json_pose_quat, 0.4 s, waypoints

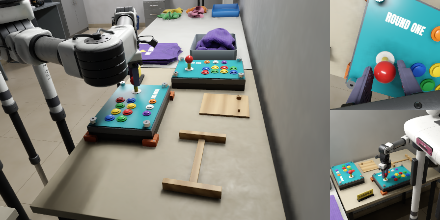R 465 240 101, 0 -1 -100, 67 -74 0, 42. Base. Camera 881 -501 480, -32 79 -52, 94 34 -7
{"arm": {"position": [0.465, 0.240, 0.101], "rotation": [0.002, 0.934, 0.357, -0.002], "gripper": 0.042}, "base": [0.000, 0.000, 0.000]}

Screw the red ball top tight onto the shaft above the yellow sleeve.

{"arm": {"position": [0.465, 0.240, 0.154]}}
